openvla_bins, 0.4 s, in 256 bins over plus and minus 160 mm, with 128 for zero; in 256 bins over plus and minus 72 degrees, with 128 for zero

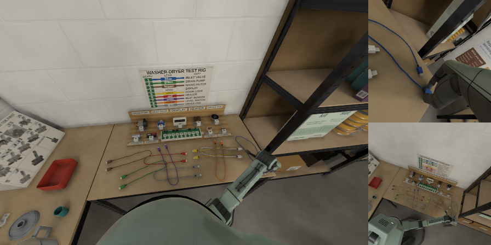R 508 306 787, 6 78 63, 89 -33 32, 4, tips 20 40 148, 21 73 149, 8 54 76, -13 52 68. Base. Head -17 46. Camera 1617, 0 -70 -72

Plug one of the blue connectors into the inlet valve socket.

128 123 124 128 128 128 16 128 127 128 128 130 128 128 128 128 128 128 128 128 128 128 128 128
